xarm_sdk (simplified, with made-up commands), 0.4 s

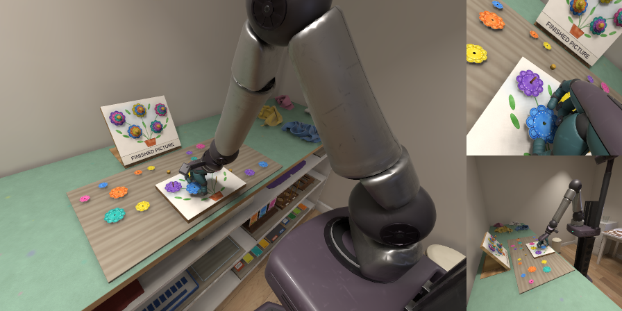R 494 174 45, -2 2 -100, 98 20 -1, 30, tips 16 16 108, 16 77 108, 6 45 63, -10 42 56, -22 42 51. Base. Camera -3 366 542, 69 -47 -56, -51 -86 9
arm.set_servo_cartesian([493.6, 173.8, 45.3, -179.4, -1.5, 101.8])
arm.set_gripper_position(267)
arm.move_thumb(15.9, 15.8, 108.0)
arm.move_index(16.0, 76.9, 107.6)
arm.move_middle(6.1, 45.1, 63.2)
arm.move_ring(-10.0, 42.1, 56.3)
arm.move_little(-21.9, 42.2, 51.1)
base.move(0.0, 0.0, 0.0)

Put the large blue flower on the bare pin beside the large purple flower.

arm.set_servo_cartesian([493.4, 173.2, 29.4, -179.4, -1.5, 101.8])
arm.set_gripper_position(133)
arm.move_thumb(16.0, 25.3, 105.8)
arm.move_index(17.3, 67.5, 104.7)
arm.move_middle(6.1, 45.1, 63.1)
arm.move_ring(-10.5, 41.4, 56.8)
arm.move_little(-21.3, 41.3, 51.6)
base.move(-0.1, -0.2, 0.0)
